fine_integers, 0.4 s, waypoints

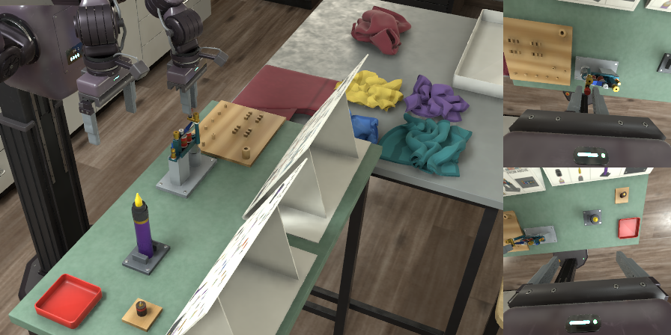R 442 -289 328, 0 0 -100, 0 -100 0, 110. L 439 -5 195, 0 0 -100, 5 -100 0, 19. Base. Camera 1134 -1083 1047, -34 69 -63, 90 44 0
44173,-28923,32762,-31407,2,31,11000,43860,-487,19502,-31377,-804,-43,1911,0,0,0

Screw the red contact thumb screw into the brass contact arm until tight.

44147,-28945,32770,-31412,1,18,11000,43763,-547,19541,-30231,-8291,-136,1911,1,9,0
